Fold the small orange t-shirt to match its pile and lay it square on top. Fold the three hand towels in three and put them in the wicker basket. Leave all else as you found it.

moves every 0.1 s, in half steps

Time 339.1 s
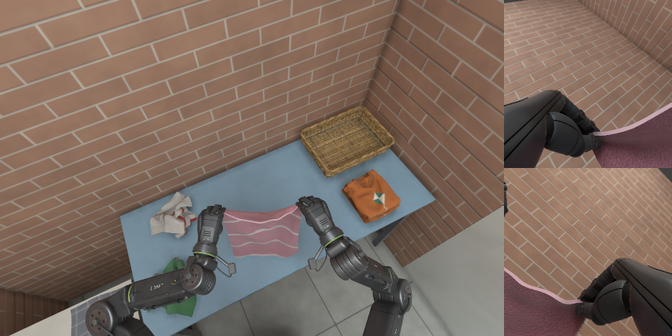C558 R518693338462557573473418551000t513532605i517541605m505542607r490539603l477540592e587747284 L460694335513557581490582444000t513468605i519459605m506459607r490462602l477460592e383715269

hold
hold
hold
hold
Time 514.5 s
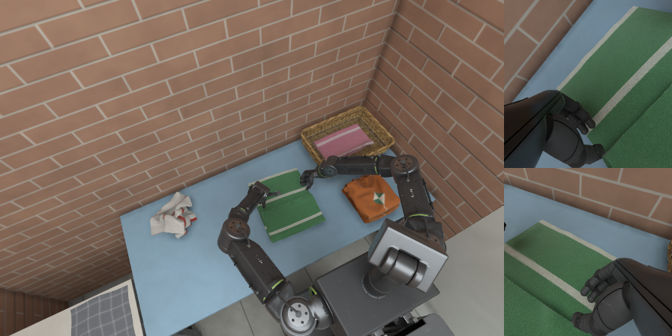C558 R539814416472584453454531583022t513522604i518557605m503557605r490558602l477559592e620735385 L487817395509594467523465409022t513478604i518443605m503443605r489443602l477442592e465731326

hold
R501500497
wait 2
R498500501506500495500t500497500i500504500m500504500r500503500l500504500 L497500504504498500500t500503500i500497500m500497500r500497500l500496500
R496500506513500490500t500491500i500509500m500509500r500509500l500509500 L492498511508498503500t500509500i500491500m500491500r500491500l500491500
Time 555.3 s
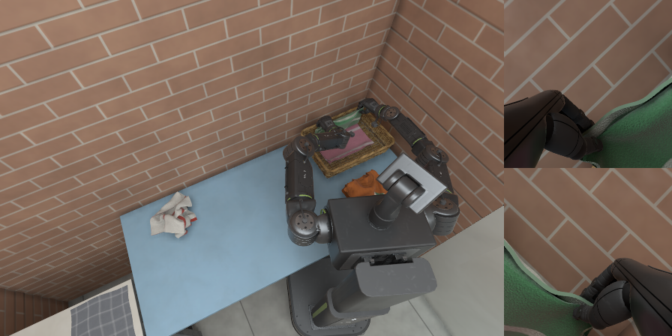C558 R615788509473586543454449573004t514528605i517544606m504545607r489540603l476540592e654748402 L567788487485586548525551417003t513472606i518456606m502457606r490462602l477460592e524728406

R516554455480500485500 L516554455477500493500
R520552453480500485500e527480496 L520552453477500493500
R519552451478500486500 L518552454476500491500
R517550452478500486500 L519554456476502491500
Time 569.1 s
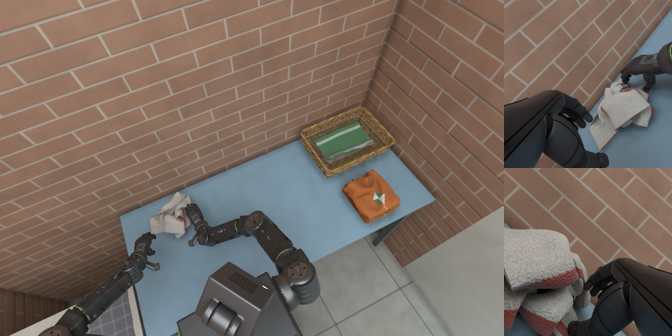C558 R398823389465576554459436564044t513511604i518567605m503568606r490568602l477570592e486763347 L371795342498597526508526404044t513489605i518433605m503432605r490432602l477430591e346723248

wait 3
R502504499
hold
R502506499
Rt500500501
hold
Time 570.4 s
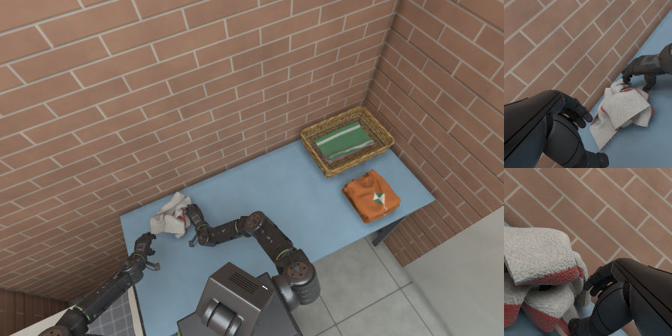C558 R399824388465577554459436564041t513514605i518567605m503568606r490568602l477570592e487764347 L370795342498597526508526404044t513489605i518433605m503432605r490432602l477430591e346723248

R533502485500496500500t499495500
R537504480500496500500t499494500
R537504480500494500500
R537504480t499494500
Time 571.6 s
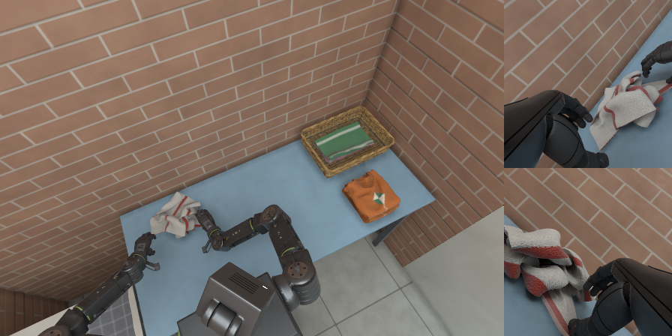C558 R411824380462577551454436562042t513513604i518567605m503568606r490568602l477570592e501763352 L370795342498597526508526404044t513489605i518433605m503432605r490432602l477430591e346723248

hold
Rt498490500
hold
R503504501497500499500t499490500
R501504502493498494500t499489500
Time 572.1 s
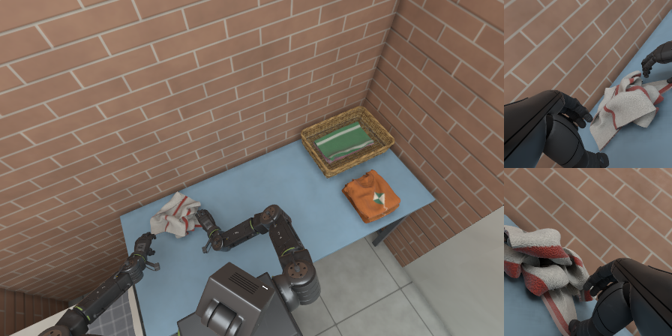C558 R412824380462577551454436562042t513513604i518567605m503568606r490568602l477570592e501763353 L371795342498597526508526404044t513489605i518433605m503432605r490432602l477430591e346723248

R500504504485498487500
R496506506478496482500
R496506506472496478500
R496506506468496475500t498489501e490458520
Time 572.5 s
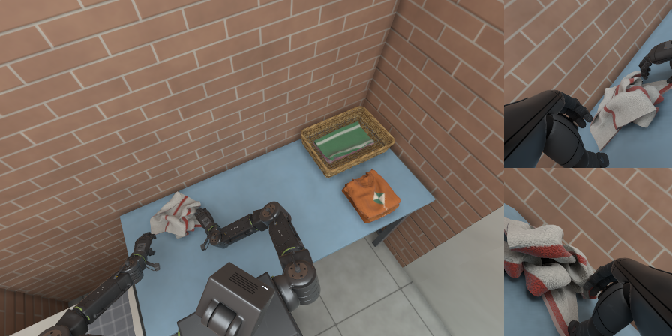C558 R411824381468585542448448568044t513511604i518567605m503568606r490568602l477570592e501760355 L371795342498596526508526404044t513489605i518433605m503432605r490432602l477430591e346723248

R497506504468496475500
R497508504468496475500t499490500
R497510504468496475500
R497510504468494473500t501502499i500496499m500497499r500496500l500496500e468454511
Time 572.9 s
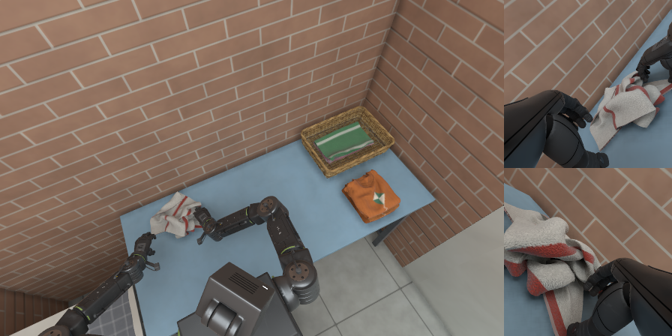C558 R410825382481595524441469574046t512508605i518567605m503568606r490568602l477570592e498753357 L371795342498597526508526404044t513489605i518433605m503432605r490432602l477430591e346723248

R499510503468494475500t502515498i500491499m500495499r500494500l500494500
R499508503471496476500t502525496i500486498m500492499r500493500l500493500
R498506501475498481500t502518497i500490499m500493499r500494500l500494500
R498504501482498484500t500507499m500494500r500492500l500492500
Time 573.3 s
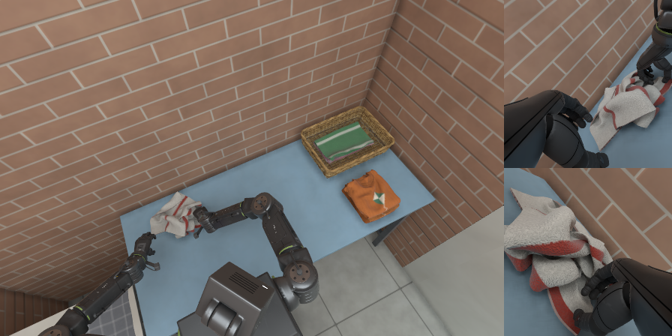C558 R410827382495600506436492576017t514528602i518555604m503560604r490561602l477562592e493747358 L370795342498597526508526404044t513489605i518433605m503432605r490432602l477430591e346723248

R498502501487498491500t500498501i500497500m500494500r500491500l500492500
Rt499495502i500499501m500496501l500493500
R502500499t500495501r500495500l500495500
Rt500497501m500498500r500496500l500496500
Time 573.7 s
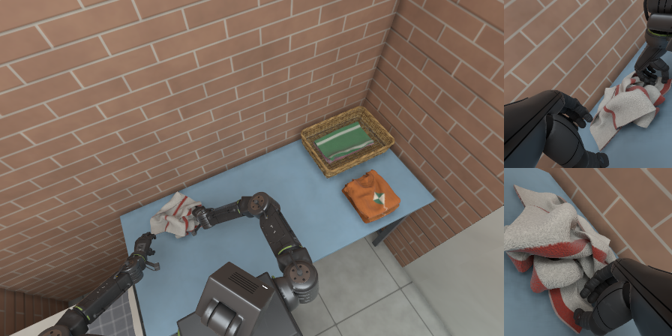C558 R410827382499600501435499576017t513525603i518553605m503555605r490552602l477554592e491745358 L371795342498597526508526404044t513489605i518433605m503432605r490432602l477430591e346723248

Rt500498501m500498500l500497500
Rt500498501
Rr500498500l500498500
R502504499i500499500m500499500
hold
R504506498m500499500r500499500l500499500
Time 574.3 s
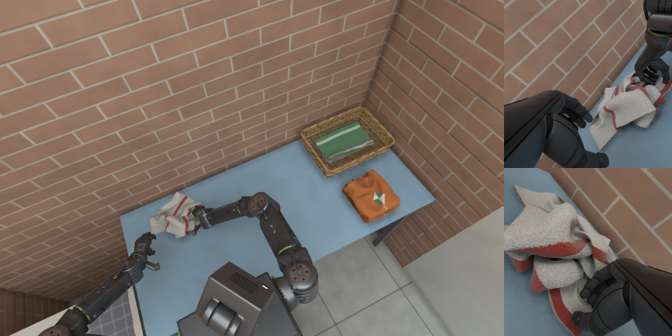C558 R410828382499600501435499576018t513522604i518552605m503553605r490548602l477549592e491746358 L371795342498597526508526404044t513489605i518433605m503432605r490432602l477430591e346723248

Rm500499500
hold
R504506498
hold
hold
Rm500499500
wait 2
Rt500505499i500497500m500498500
R502506499t501514496i500492498m500496499r500499500
Rt502523492i499487496m500493498l500499500
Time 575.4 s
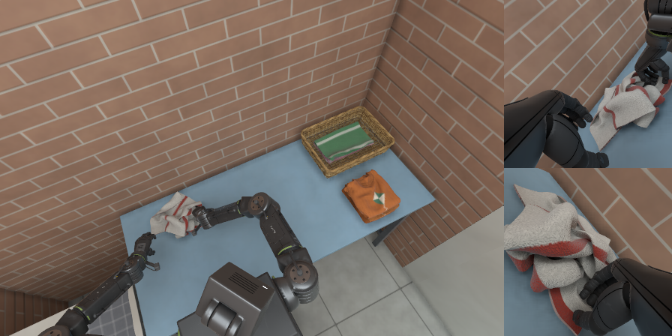C558 R410828382499600501435499576011t513527603i518550604m503551605r490547602l477549592e491746358 L371795342498597526508526404044t513489605i518433605m503432605r490432602l477430591e346723248

Rt502522491i499488495m500493497
R504506498t502517493i499490496m500494498r500498500l500498500
Ri500489496l500498500
Rt502517492r500498500l500498500
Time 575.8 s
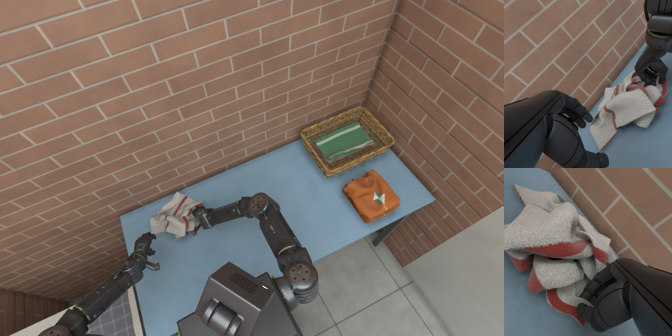C558 R410828382499600501435499576001t513533602i517548604m503547604r490545602l477547592e491746358 L370795342498597526508526404044t513489605i518433605m503432605r490432602l477430591e346723248

R504506498t502518492i500487496m501495498r500498500l500498500
Rt502518492m501494498r500498500l500498500
Rr500498500
R503508496t502520491i499486495m500494498r500498500l500498500
Rm500494498r500498500l500498500
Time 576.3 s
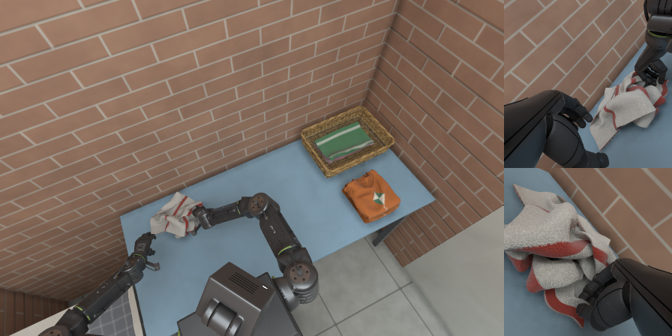C558 R410828382499600501435498576001t513533602i516546605m504546604r490542602l477544592e491746358 L371795342498597526508526404044t513489605i518433605m503432605r490432602l477430591e346723248

hold
R505508497i501486494m500493497l500498500
Rt503521490i501485494r500499500
R505506497
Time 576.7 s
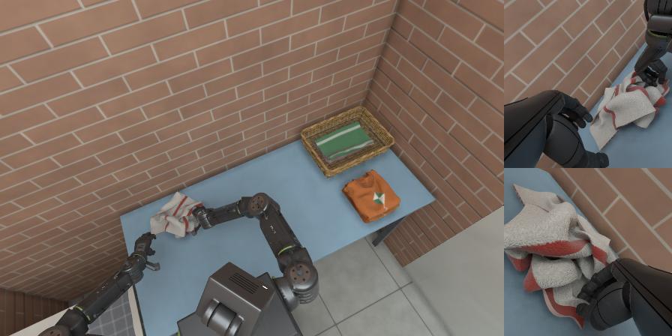C558 R410828382499600501435498576000t513533603i519546605m503545604r490541602l477542592e491746358 L371795342498597526508526404044t513489605i518433605m503432605r490432602l477430591e346723248

Rr500499500
Rt502522490
hold
Rr500499500
Rm501493497l500499500
Ri497485494
R504500498500500500500
R510490493504500503500
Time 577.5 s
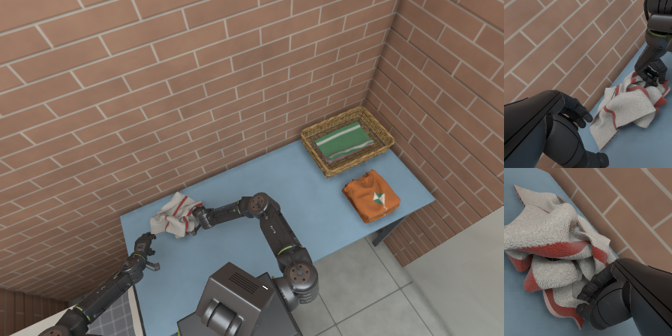C558 R410828382499600501435498576000t513533603i518546606m503544605r490539602l477541592e491746358 L370795342498597526508526404044t513489605i518433605m503432605r490432602l477430591e346723248

R518480487509500505500t503523489m501493497r500499500
R529460477513498509500i498484493l500499500
R538442469517498512500
R545430464516496515500m501493497
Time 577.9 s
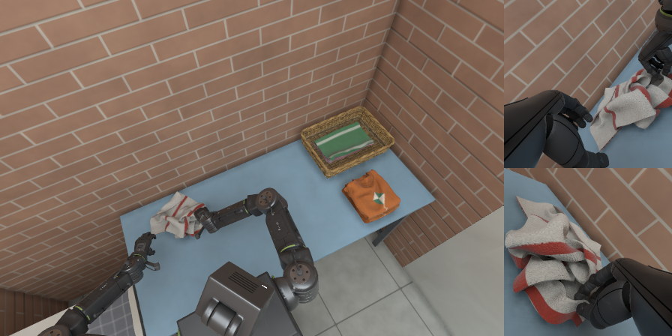C558 R414820378493599509435489575000t513534603i523543605m502544605r490539602l476540592e498744361 L371795342498597526508526404044t513489605i518433605m503432605r490432602l477430591e346723248

R549426459516496515500t503523489i494486494m501492497e573468523
R553428457516496515500i493488494e568470519
R555430457516496515500i494487494e567468515
R555432457513496514500i496485493
